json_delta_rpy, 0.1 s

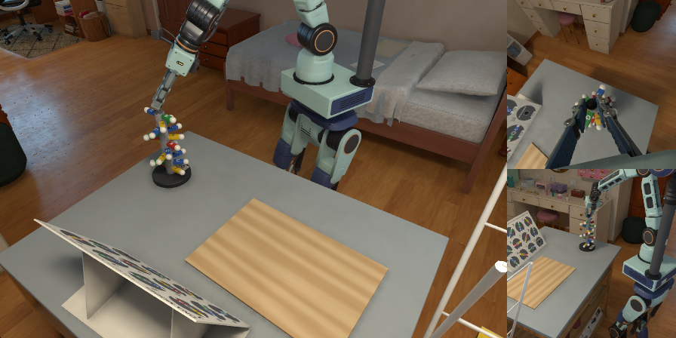R 606 -27 1131, 49 -26 -83, -47 -88 0, 23. Base. Camera 892 943 1641, -42 -66 -63, -84 55 -2

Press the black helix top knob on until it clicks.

{"arm": {"position": {"x": 0.8, "y": 0.2, "z": -2.7}, "grip": 0.00}}
